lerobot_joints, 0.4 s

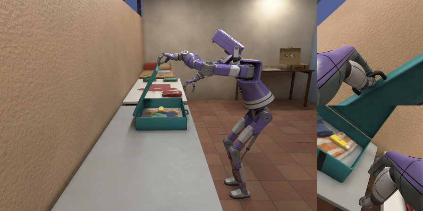R joints 72 91 -64 131 35 -46 64, 450 -326 177, 17 0 -99, 99 0 17, 62, tips 15 8 124, 21 85 125, 4 86 125, -13 87 121. L joints 120 16 -76 79 14 -67 70, 735 2 489, 74 0 -68, -68 0 -74, 0, tips 15 -40 124, 19 -51 124, 5 -51 123, -12 -52 122. Torso joints 431. Base. Camera 681 1952 683, 3 -96 -28, -100 -3 -2
{"right_j1.pos": 71.6, "right_j2.pos": 91.2, "right_j3.pos": -64.4, "right_j4.pos": 131.3, "right_j5.pos": 35.3, "right_j6.pos": -45.6, "right_j7.pos": 64.2, "right_grip.pos": 65, "right_thumb_x.pos": 14.9, "right_thumb_y.pos": 8.1, "right_thumb_z.pos": 124.5, "right_index_x.pos": 21.2, "right_index_y.pos": 85.2, "right_index_z.pos": 125.5, "right_middle_x.pos": 4.3, "right_middle_y.pos": 85.7, "right_middle_z.pos": 125.4, "right_ring_x.pos": -12.9, "right_ring_y.pos": 86.7, "right_ring_z.pos": 121.4, "left_j1.pos": 120.3, "left_j2.pos": 15.8, "left_j3.pos": -75.8, "left_j4.pos": 78.8, "left_j5.pos": 14.5, "left_j6.pos": -66.7, "left_j7.pos": 70.0, "left_grip.pos": 0, "left_thumb_x.pos": 15.4, "left_thumb_y.pos": -40.5, "left_thumb_z.pos": 123.6, "left_index_x.pos": 19.2, "left_index_y.pos": -50.6, "left_index_z.pos": 124.0, "left_middle_x.pos": 4.8, "left_middle_y.pos": -50.9, "left_middle_z.pos": 123.5, "left_ring_x.pos": -12.4, "left_ring_y.pos": -52.1, "left_ring_z.pos": 122.1, "t1.pos": 430.8, "forward.pos": 0.0, "left.pos": 0.0, "turn_left.pos": 0.0}

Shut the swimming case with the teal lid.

{"right_j1.pos": 71.6, "right_j2.pos": 91.4, "right_j3.pos": -64.4, "right_j4.pos": 131.5, "right_j5.pos": 35.1, "right_j6.pos": -45.6, "right_j7.pos": 64.4, "right_grip.pos": 65, "right_thumb_x.pos": 14.9, "right_thumb_y.pos": 8.2, "right_thumb_z.pos": 124.4, "right_index_x.pos": 21.2, "right_index_y.pos": 85.4, "right_index_z.pos": 125.5, "right_middle_x.pos": 4.4, "right_middle_y.pos": 85.6, "right_middle_z.pos": 125.5, "right_ring_x.pos": -12.8, "right_ring_y.pos": 86.8, "right_ring_z.pos": 121.4, "left_j1.pos": 117.2, "left_j2.pos": 20.3, "left_j3.pos": -77.5, "left_j4.pos": 93.5, "left_j5.pos": 8.3, "left_j6.pos": -75.1, "left_j7.pos": 76.1, "left_grip.pos": 0, "left_thumb_x.pos": 20.3, "left_thumb_y.pos": -55.0, "left_thumb_z.pos": 118.0, "left_index_x.pos": 19.5, "left_index_y.pos": -39.8, "left_index_z.pos": 119.2, "left_middle_x.pos": 4.8, "left_middle_y.pos": -50.6, "left_middle_z.pos": 123.4, "left_ring_x.pos": -12.9, "left_ring_y.pos": -51.6, "left_ring_z.pos": 121.9, "t1.pos": 430.9, "forward.pos": 0.1, "left.pos": 0.0, "turn_left.pos": 0.0}
